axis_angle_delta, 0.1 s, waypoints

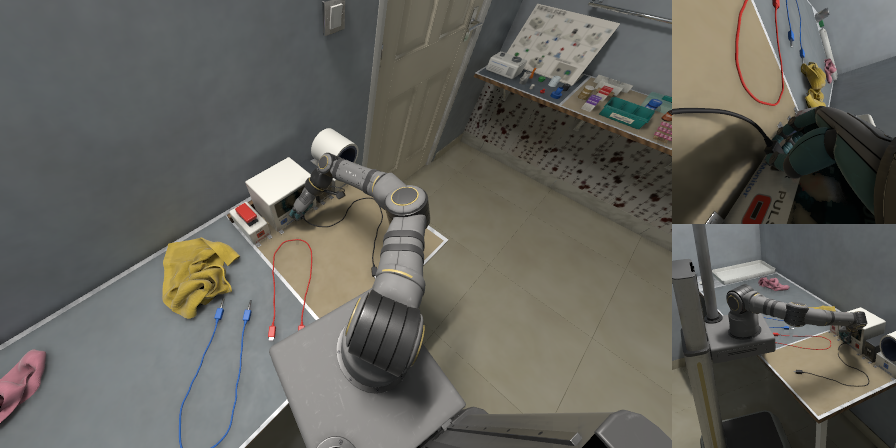R 554 -58 44, 32 9 -94, -27 96 -1, 12, tips 16 29 104, 22 53 105, 4 53 106. Base. Head -30 54. Camera 3 122 770, 50 -29 -81, -50 -86 0

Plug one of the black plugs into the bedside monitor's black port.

position: -0.3 -0.1 -0.1; rotation: 0.61 0.28 -0.74 0.9; gripper: 0.1; thumb: 0.0 0.3 -0.1; index: 0.0 -0.1 0.0; middle: 0.0 -0.1 0.0
base: -0.1 0.0 0.0
head: 0.1 0.0
